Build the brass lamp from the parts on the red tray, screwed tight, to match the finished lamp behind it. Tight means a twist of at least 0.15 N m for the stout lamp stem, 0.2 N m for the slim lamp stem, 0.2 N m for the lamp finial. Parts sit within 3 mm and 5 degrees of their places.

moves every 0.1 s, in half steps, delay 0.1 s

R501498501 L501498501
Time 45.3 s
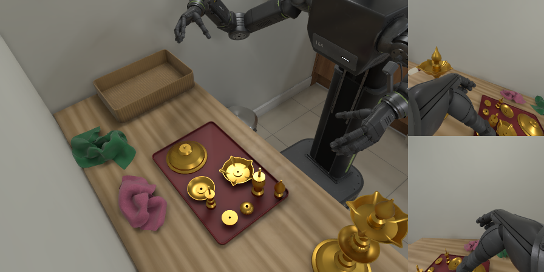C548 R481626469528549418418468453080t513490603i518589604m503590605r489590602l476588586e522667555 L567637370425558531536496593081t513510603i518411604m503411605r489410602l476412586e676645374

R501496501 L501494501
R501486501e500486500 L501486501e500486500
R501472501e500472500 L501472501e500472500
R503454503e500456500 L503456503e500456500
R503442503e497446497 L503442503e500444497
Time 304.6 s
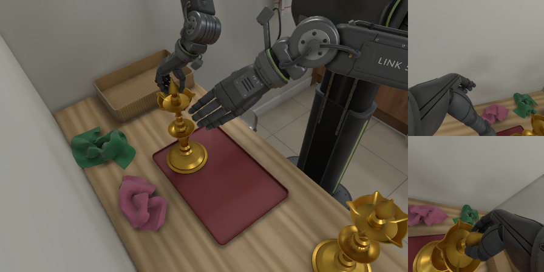C548 R465634413501600500400501494029t513518605i518559605m502560605r489553602l477555592e484555485 L495594356457576548575500566081t513510603i518411604m503410605r489410602l476412586e604573330

R501498507499364501500t500495500i500505500m500504500r500506500l500506500e472590634
R500496508497364503500t500497500m501504500r500509500l500510500e487580617
R500498508497366503500m501503500r500509500l500509500
R501498504499370501500m501501500
R499496501496374501500
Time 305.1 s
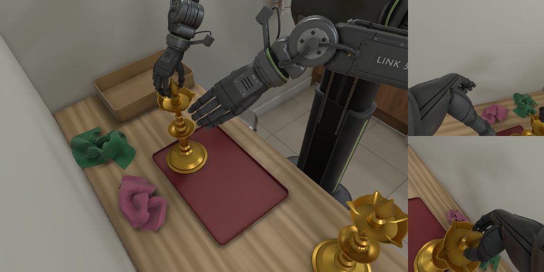C548 R466634414501600502448502414038t512514605i518564606m503565605r489564603l477566592e481569507 L495594356457577548575500566081t513510603i518411604m503410605r489410602l476412586e604573330

R497496500494378500500
R497496500494376500500
R499496501496370498500e480554453
R501496501497364497500
R503496500497362497500
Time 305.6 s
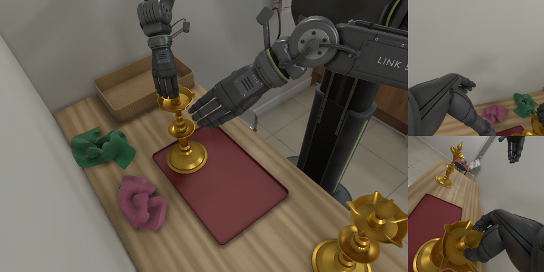C548 R465634415499600502535502406038t512514605i518564606m504565605r489565603l477566592e478579503 L495594356457577548575500566081t513510603i518411604m503410605r489410602l476412586e604573330

R506496500496384496500e487528408
R507498499497426497500
hold
hold
hold
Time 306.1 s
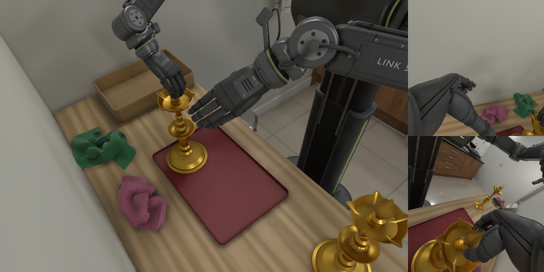C548 R465633414500600500583500444038t512514605i518564606m504565605r489565603l477566592e476583492 L495594356457576548575500566081t513510603i518411604m503410605r489410602l476412586e604573330

R503498503
hold
hold
Rt500506500i500495500m500495500r500494500l500496500
hold
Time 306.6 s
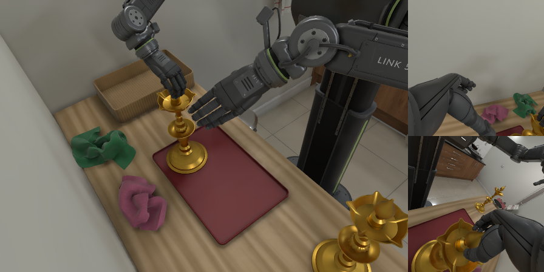C548 R466633414500600500583500444038t512514605i518564606m504565605r489565603l477566592e476583491 L495594356457576548575500566081t513510603i518411604m503410605r489410602l476412586e604573330

R503498503500502500500t500506500i500494500m500495500r500494500l500496500
Rt500501500i500494500m500495500r500494500l500496500
R501498501500504500500i500499500m500495500r500494500l500496500
R503498500500512500500m500497500r500494500l500496500
R501500501500548500500t501507499i500496499m500500499l500494500
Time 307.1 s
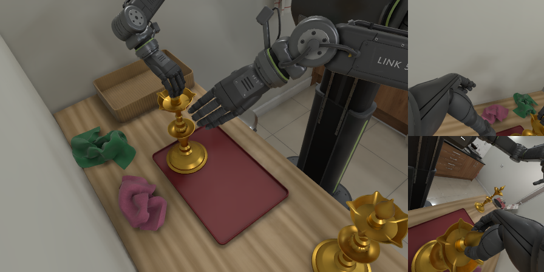C548 R466633414500600500582500442029t512517605i518559606m504558606r489554603l477559592e476583492 L495594356457576548575500566081t513510603i518411604m503410605r489410602l476412586e604573330

R501500501500588500500t501512498i500493499m500499499e509480568
R503498503500618500500
R504498502497630500500i499493498m500498499
R506498500497630500500t503511498i499492498m500497499
R506496497496624501500t504512497i499491498e520434530
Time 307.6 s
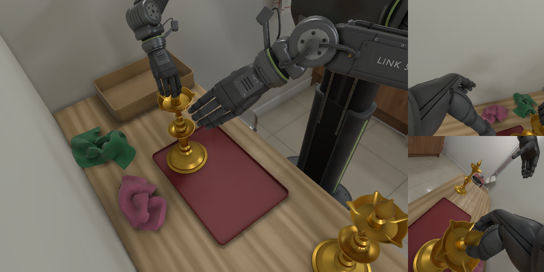C548 R465634414499600502527502404026t511520605i518559606m503558605r489552603l477554592e479576506 L495594356457576548575500566081t513510603i518411604m503410605r489410602l476412586e604573330

R506496497497620500500e514448512
R506496497497618500500e503480494
R504496496496620501500
R502496496497628503500
R502496496497632503500e492476419
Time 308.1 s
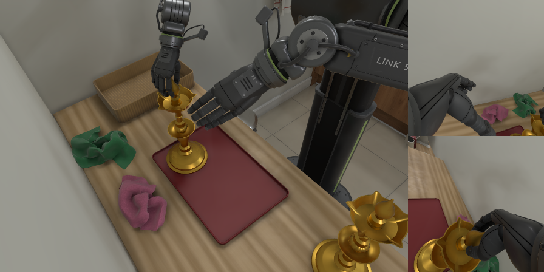C548 R466634414501600502444502417026t510520604i518559606m503558605r489552603l477554592e480570505 L495594356457577548575500566081t513510603i518411604m503410605r489410602l476412586e604573330

R503496494498636504500e496462394
R502496493498636504500e512434367
R502496496501638504500t508512498e534412350
R500494497501618504500e545416361
R500494500503578506500
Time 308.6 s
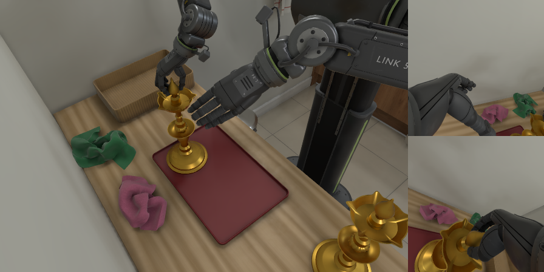C548 R466634413502600499400502499025t510520604i518557606m503559605r489552603l477554592e483558481 L495594356457577548575500566081t513510603i518411604m503410605r489410602l476412586e604573330

Ri499494498m500495498
Rt501509498m500493498r500498499
R501494507
Rt498508498i499496499
Rt498507498i499497499m500495498
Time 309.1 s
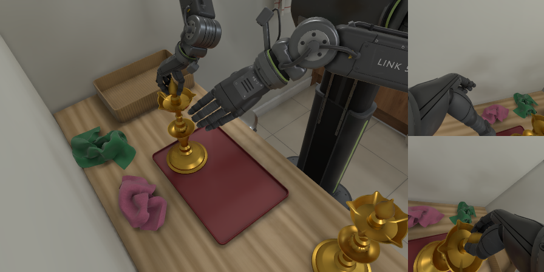C548 R465634413500600499403500523022t516522604i518555605m503559606r489552602l477554592e485555475 L495594356457576548575500566081t513510603i518411604m503410605r489410602l476412586e604573330

Rt499503500i500499500m500498500r500499500e504492493
R503494506500498500500t501500500i500501500m500501500r500501500
R503494506500478500500t501499500i500501500m500501500r500502500l500502500e505488509
R503496506500456500500t500499500i500502500m500502500r500502500l500503500
R503496506500436500500t500498500i500502500m500502500r500503500l500503500
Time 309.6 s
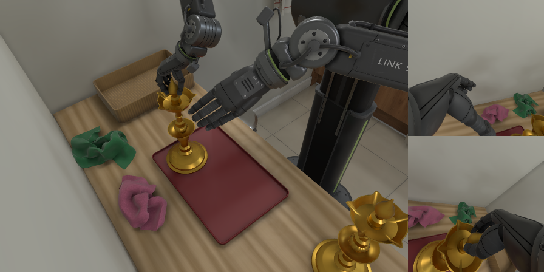C548 R465634413500600500402500517026t517520605i518557605m503561606r489554603l477555592e486553477 L495594356457576548575500566081t513510603i518411604m503410605r489410602l476412586e604573330

R503498506500430500500t499494500i500505500m500505500r500506500l500506500
R501498504500446500500t497493499i500507499m500504499r500509500l500510500
Rt497495500i500505500m500502500r500509500
Rt497498500
Rm500499500
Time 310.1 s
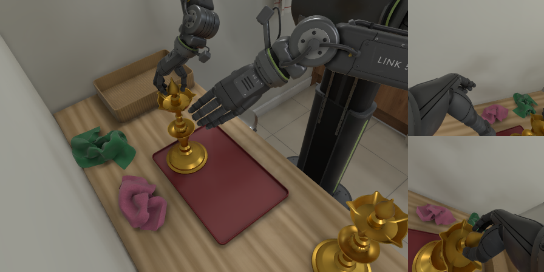C548 R465633414500600500402500481039t514513604i518565605m503565606r489564603l477566592e485553485 L495594356457577548575500566081t513510603i518411604m503410605r489410602l476412586e604573330

Rt499501500i499500500
hold
hold
hold
R501498504
hold
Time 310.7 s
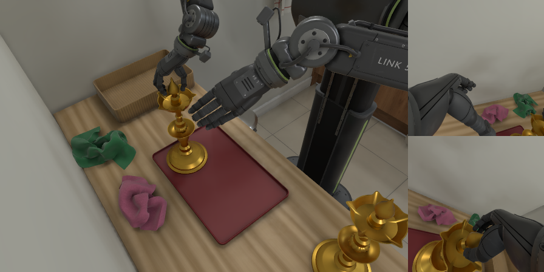C548 R465633413500600500402500481038t513514605i517565605m503565605r489566603l477567592e485553486 L495594356457576548575500566081t513510603i518411604m503410605r489410602l476412586e604573330

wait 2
Rt500505500i500495500m500495500r501494499l500496500
hold
Rt500505500i500495500m500495500r500494500l500496500
Rt500499500i500495500m500494500r500495500l500496500
R500498503500502500500t500499500i500495500m500499500r500495500l500496500
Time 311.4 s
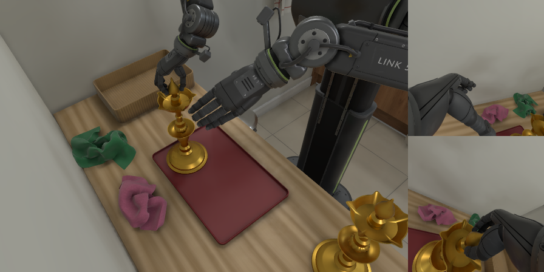C548 R465633414500600500402500481029t513517605i517559605m503559606r489558602l477562592e485553486 L495594356457576548575500566081t513510603i518411604m503410605r489410602l476412586e604573330

Rt500502500i500499500r500495500l500495500
R503498503500504500500t501518496i500494498m500496498l500495500
R503498503500506500500t503532489i500487496m500492497
R503498503500516500500i500486496m500491497
R501496501500524500500t502527491r500499500l500499500
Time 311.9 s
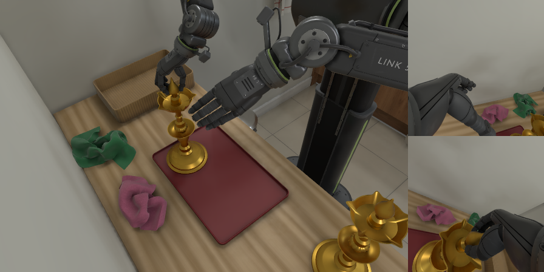C548 R466633414500600500401500485025t513520604i518558605m503559605r489554602l477556592e485553485 L495594356457576548575500566081t513510603i518411604m503410605r489410602l476412586e604573330

R499496501500532500500t503530489i499484495m501489497l500498500
R499496501500534500500t504533486i498482494m501488496r500499500
R500496503500534500500t506537483i498481493m501487495
R500496503500530500500t508537483
R501496504500526500500
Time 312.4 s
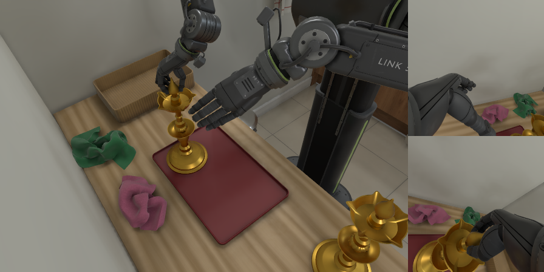C548 R465633413500600500400500507025t509520604i518557605m504559606r489552602l477554592e485554480 L495594356457576548575500566081t513510603i518411604m503410605r489410602l476412586e604573330

R500496506500522500500t510536483e508492473
R500496506500518500500
R500496506500516500500e512484475
R500496503501512501500
R500496503500510500500
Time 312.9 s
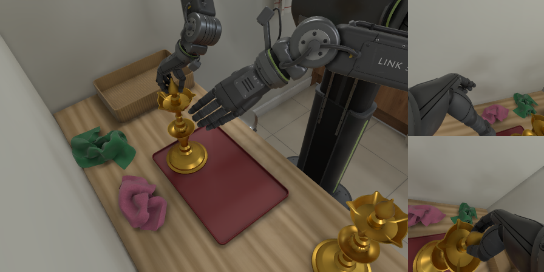C548 R465633413500600500402500520025t510521604i518557605m504559606r489552602l477554592e487551475 L495594356457576548575500566081t513510603i518411604m503410605r489410602l476412586e604573330

R498496504500508500500t511536483m500486495
R500496506500508500500
hold
hold
hold
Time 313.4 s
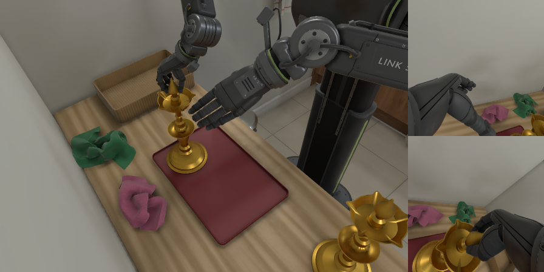C548 R465633413500600500403500523025t511521604i518557605m503559606r489552602l477554592e487551474 L495594356457576548575500566081t513510603i518411604m503410605r489410602l476412586e604573330

Rt509528490i499485495m500490496
R501496504500496500500t503510498i500495499m500496499
R500496503500476500500t500499500i500501500m500501500r500501500l500501500
R501496504500454500500t500499500i500501500m500501500r500502500l500502500
R503498503500436500500t500499500i500502500m500502500r500503500l500503500
R503498503499432501500t500499500i500502500m500503500r500503500l500503500e483520566
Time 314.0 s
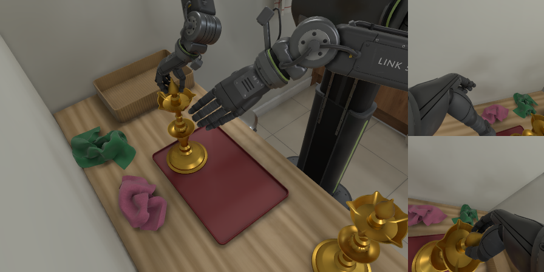C548 R465633413500600501400500503030t511517605i518559605m503561606r489554602l477555592e486551479 L495594356457576548575500566081t513510603i518411604m503410605r489410602l476412586e604573330

R503498503497450500500t500495499i500505500m500505500r500507500l500507500
Rt501494499i500506500r500510500l500510500
R501500504500490500500t501496500i500504500m500502500
Rt501500500i500501500
R503500500
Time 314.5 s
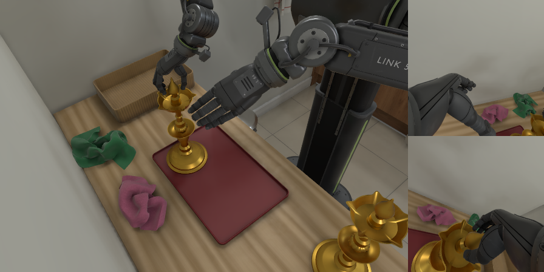C548 R465633414500600500402500481041t512512604i518565605m503565606r489565602l477566592e485554486 L495594356457577548575500566081t513510603i518411604m503410605r489410602l476412586e604573330

hold
Rt501506500i500495500m500494499r500495500l499496500
hold
Ri500495500m500494500r500495500l500496500
Rt500499500i500495500m500495500r500495500l500496500
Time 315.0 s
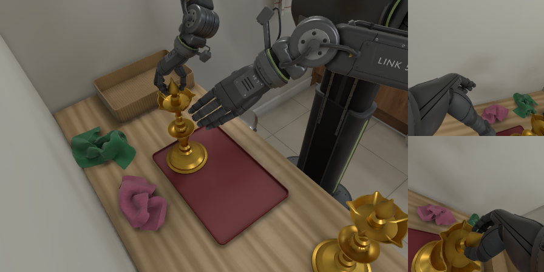C548 R465633414500600500402500481030t513517604i518559605m503559605r489560602l477562592e485554486 L495594356457576548575500566081t513510603i518411604m503410605r489410602l476412586e604573330

R501498501500502500500i500495500m500495500r500495500l500495500
Ri500494500m500500499r500495500l500495500
Rt501515497i499494498m500497498r500495500l500495500
R503498503500504500500t503529492i499488496m501493498
R503498503500510500500t503530490i499487495m501492498
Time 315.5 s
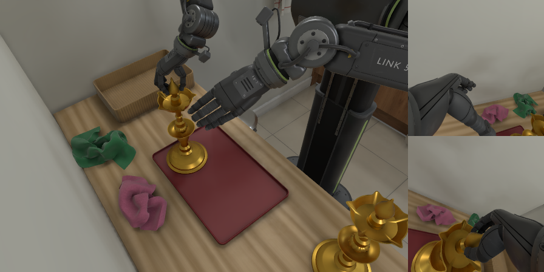C548 R465633414500600500402500482026t513518604i518557605m503558605r489553602l477555592e485554486 L495594356457576548575500566081t513510603i518411604m503410605r489410602l476412586e604573330

R501498501500520500500t502526492
R500498503500530500500i499485495m500490497r500499500l500498500
R500498503500534500500
R500498503500534500500t504527490i499485495m500489496
R501498504500532500500t506531488i499483494m500488496
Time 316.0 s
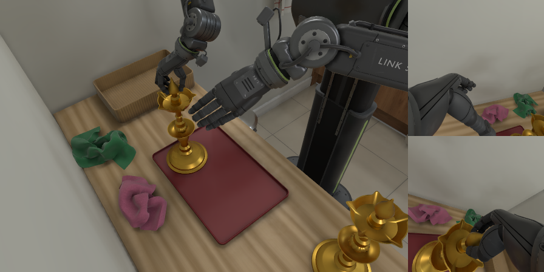C548 R465633413500600500400500501025t509519604i518556605m503559605r489552602l477553592e485554481 L495594356457576548575500566081t513510603i518411604m503410605r489410602l476412586e604573330

R501498504500528500500t508534486i498482494m501487496
R501496504500524500500t510536484i498481493m501486495r500499500e506494475
R501496504500520500500r501494498e509488475
R500496506500516500500t512535485e513484476
R500496506500514500500
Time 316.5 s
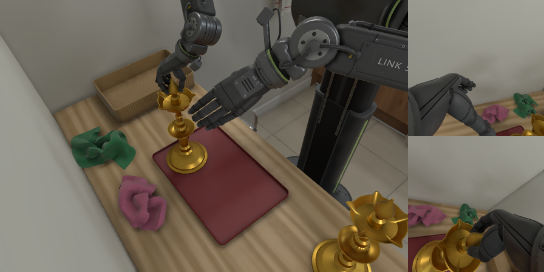C548 R465633413500600500401500517024t508520604i519555605m504559606r490551602l477553592e486552476 L495594356457576548575500566081t513510603i518411604m503410605r489410602l476412586e604573330

R501496504500512500500t512536484r500497499
R501496504500510500500
R501496504500508500500t513536484
hold
hold
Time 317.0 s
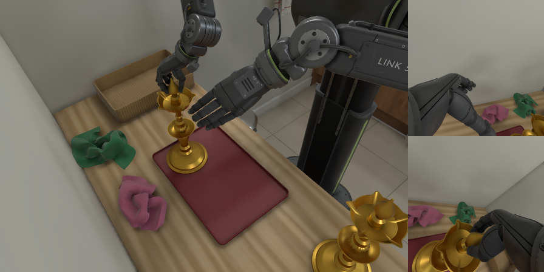C548 R465633413500600500403500522024t509520604i519555605m504559606r489550602l477553592e487552474 L495594356457576548575500566081t513510603i518411604m503410605r489410602l476412586e604573330

hold
Rt507520495i498490497m499492498r500499500
R501498504499498501500t499500500i500499500m500499500r500501500
R501498504500478500500t500499500i500501500m500501500l500501500
R503498506500456500500t500499500i500502500m501502500r500502500l500502500e495496535
R504498504500438500500t500499500i500502500m500502500r500503500l500503500
R504498504499432499500t500498500i500502500m500503500r500503500l500504500e481518565
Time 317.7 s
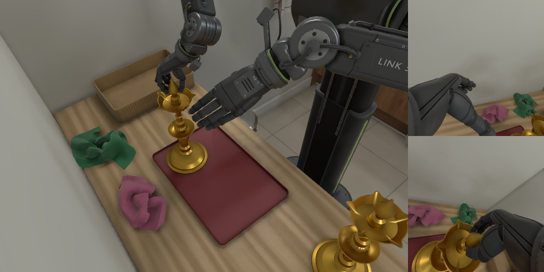C548 R465633413500600500400500503030t510516604i519558606m504561606r489552602l477555592e487551479 L495594356457576548575500566081t513510603i518411604m503410605r489410602l476412586e604573330

R503498503499448499500t501494499i500507499m500506499r500511500l500510500
Rt502496500i499507500m499504500r500512500l500510500
Rt502499500m499501500l500508500
Ri499501500
Rt501502500
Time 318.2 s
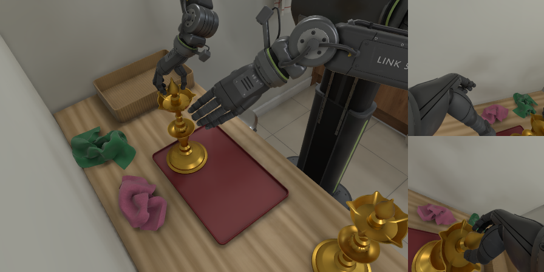C548 R465633414500600500402500480040t511513604i518565606m503565606r489565602l477566592e485553486 L495594356457577548575500566081t513510603i518411604m503410605r489410602l476412586e604573330

Rt501501500
hold
Rt501503500i499498500m500496499r500497500l500499500
Rt500505500i499495500m500494499r500495500l500497500
Rr500495500
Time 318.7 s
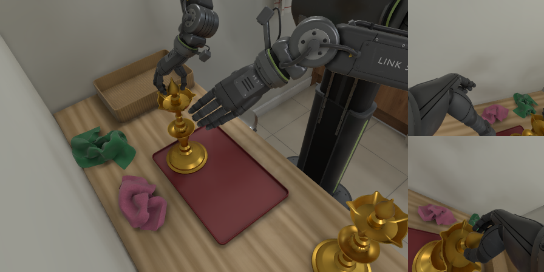C548 R465633414500600500402500480033t512516604i517562605m503561605r489563602l477565592e484554486 L495594356457576548575500566081t513510603i518411604m503410605r489410602l476412586e604573330

Rt500504500i500496500m500495500r500495500l500497500
Rt500499500i500496500m500501500r500495500l500497500
R503500503500502500500i500496500m500501500r500495500l500496500
Rt501506499i500498499m500498499r500496500l500495500
R503498503500504500500t502521495i500491497m500494498l500494500
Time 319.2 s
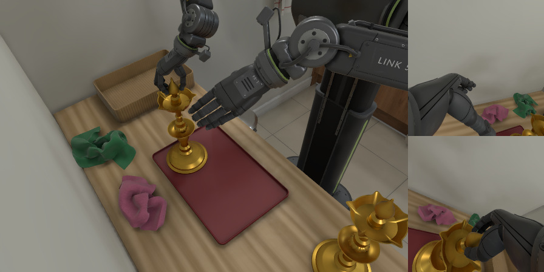C548 R465633414500600500402500481031t512516604i517558605m503560605r489556602l477561592e485554486 L495594356457576548575500566081t513510603i518411604m503410605r489410602l476412586e604573330

R501498501500506500500t502523494i500490497m500493498
R501498501499516501500t502524493i500487497m500492498
R500498503499524501500t502525492i499486496
R500498503500532500500i499485496m501491498r500499500l500499500
R500498503500536500500t504526491
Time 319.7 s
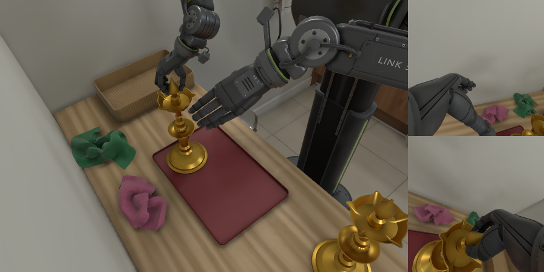C548 R466633414500600499400500491026t511520604i518557605m503559605r489554602l477556592e485554483 L495594356457576548575500566081t513510603i518411604m503410605r489410602l476412586e604573330

R500498503500534500500t506530489i499484495m501489497r500499500
R500498503500530500500t508533486i499482494m500488496
R501498504500524500500t510536484i499481493m500487495e506496472
R501498504500522500500
R501496504500518500500t512535484e512488475
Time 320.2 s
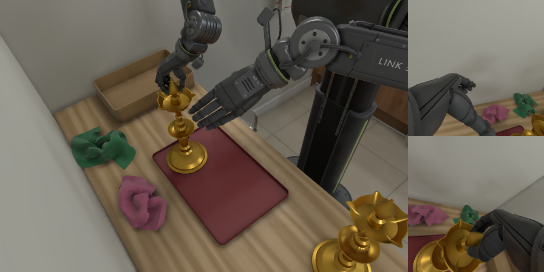C548 R465633413500600500401500512024t507521604i520556605m504559605r489553602l477555592e486553478 L495594356457576548575500566081t513510603i518411604m503410605r489410602l476412586e604573330

R498496504500516500500t513535484m500486495
R498496504500512500500e511490479
R498496504500510500500
R498496504500508500500t515535484
R500496506500508500500
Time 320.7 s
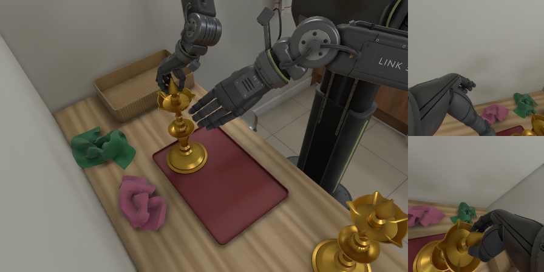C548 R465633413500600500402500521024t507521604i520556605m504560605r489553602l477555592e487551475 L495594356457576548575500566081t513510603i518411604m503410605r489410602l476412586e604573330

Rt516536484
hold
R500496503t516536483i496481493
hold
hold
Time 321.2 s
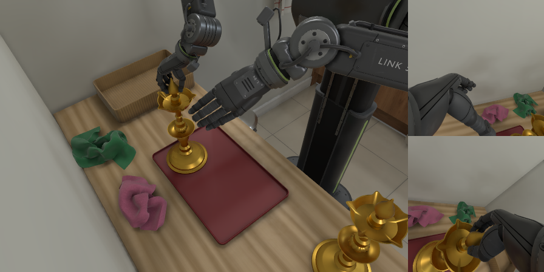C548 R465633413500600500403500523025t508520604i519556605m504559605r489553602l477555592e487551474 L495594356457576548575500566081t513510603i518411604m503410605r489410602l476412586e604573330

Rt516536483
Rt509520494i499490497m500493498
Rt499500500i501500500m501500500
Rt499499500i500501500m500501500r500501500l500501500
Rt500499500i500502500m500502500r500502500l500502500
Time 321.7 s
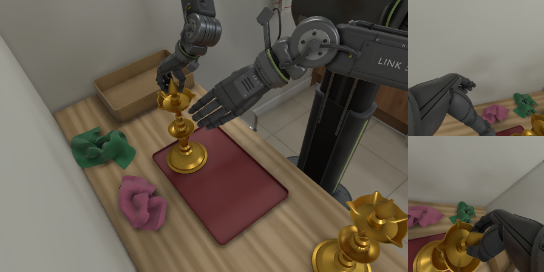C548 R465633413500600500403500523028t508518604i519558605m504560606r489553602l477555592e487551475 L495594356457576548575500566081t513510603i518411604m503410605r489410602l476412586e604573330

Rt501499500i500502500m500502500r500503500l500503500
Rt501499500i500502500m500503500r500504500l500504500
Rt503492500i499508500m500508500r500510500l500511500
Rt504491500i499510500m500508500r500511500l500513500
Rt503494500i499507500m500505500r500510500
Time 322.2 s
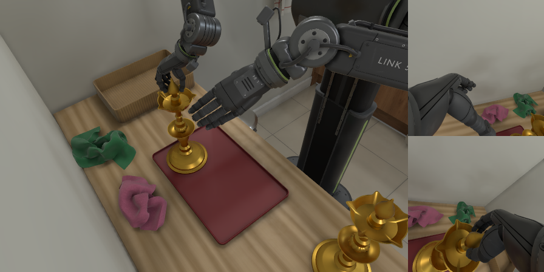C548 R465633414500600500403500524039t510513604i518564605m503566606r489561602l477564592e487551474 L495594356457576548575500566081t513510603i518411604m503410605r489410602l476412586e604573330

Rm500501499r500506500
Rt501501500
hold
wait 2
R503484503
R503462503e511480506
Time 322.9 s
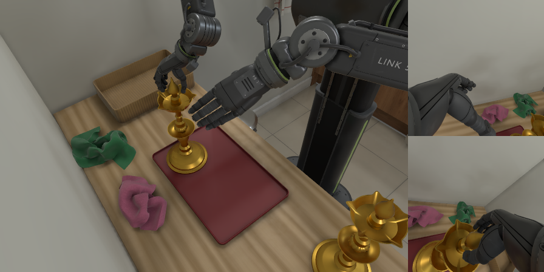C548 R465633414500600500403500524046t512510604i518569605m504569605r489569602l477571592e488551475 L495594356457576548575500566081t513510603i518411604m503410605r489410602l476412586e604573330

R503438503499500501500e524458511
R501422501493500501500e528450521
R499424501484494504500e522460537
R494442500473486506500e504484560
R487462507466478507500e488508580
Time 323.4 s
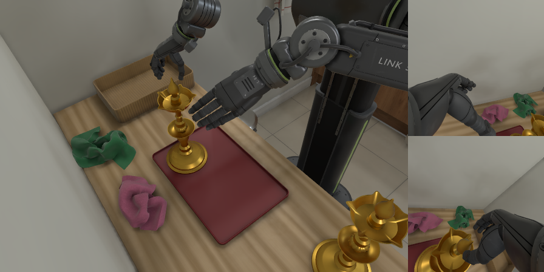C548 R465619413498600492402500521046t512510604i518569605m504569605r489569602l477571592e492543481 L495594356457576548575500566081t513510603i518411604m503410605r489410602l476412586e604573330

R480472516462474506500e479526603
R473472539462472503500e472554634
R468464563460474502500e474588665
R461454587462482503500e485614679
R456446608465494503500e508618674
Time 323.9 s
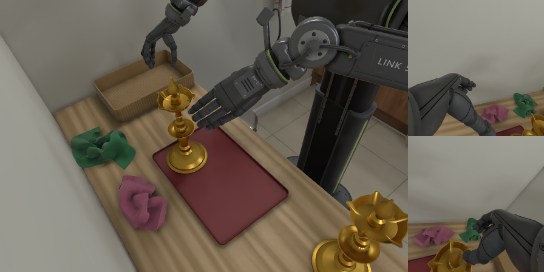C548 R459612420500594465400501503046t512510604i518569605m504569605r489569602l477571592e487555510 L495594356457576548575500566081t513510603i518411604m503410605r489410602l476412586e604573330

R453440619467506503500e529602654
R451436620470518503500e543582627
R451436615473528503500
R452440609476536504500
R453450593476538504500
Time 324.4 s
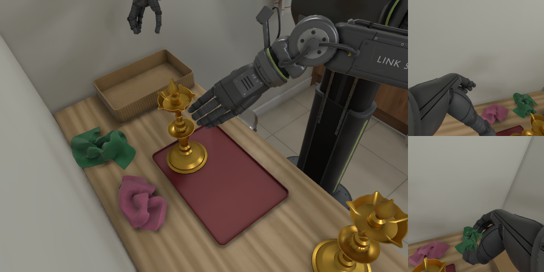C548 R448599444491584446401499515046t512510604i518569605m504569605r489569602l477571592e494574537 L495594356457576548575500566081t513510603i518411604m503410605r489410602l476412586e604573330

R460464574477534505500
R472480552481526504500
R485490528
R495496513496508501500
hold
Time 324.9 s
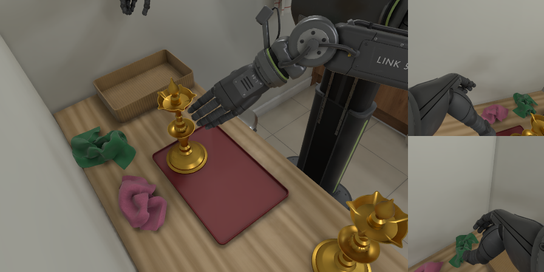C548 R441594454480576439405500531046t512510604i518569605m504569605r489569602l477571592e498580543 L495594356457577548575500566081t513510603i518411604m503410605r489410602l476412586e604573330

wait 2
R503498500
hold
R504498499
R504498496
hold
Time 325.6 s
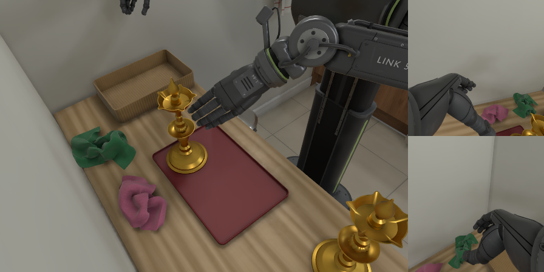C548 R441594454480576439405500532046t512510604i518569605m504569605r489569602l477571592e498580543 L495594356457577548575500566081t513510603i518411604m503410605r489410602l476412586e604573330

hold
hold
hold
hold
hold
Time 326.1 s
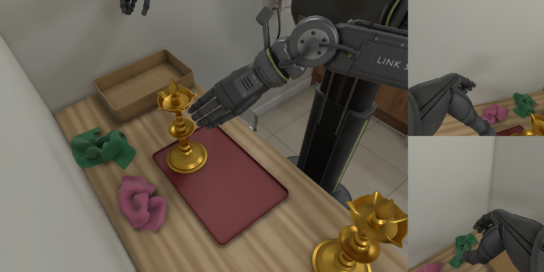C548 R441594453480576439405500532046t512510604i518569605m504569605r489569602l477571592e498580542 L495594356457577548575500566081t513510603i518411604m503410605r489410602l476412586e604573330

hold
hold
hold
hold
hold
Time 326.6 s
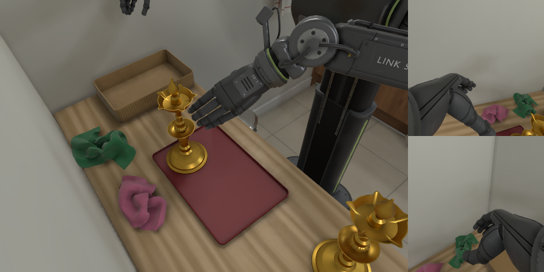C548 R441594453480576439405500532046t512510604i518569605m504569605r489569602l477571592e498580542 L495594356457577548575500566081t513510603i518411604m503410605r489410602l476412586e604573330

done
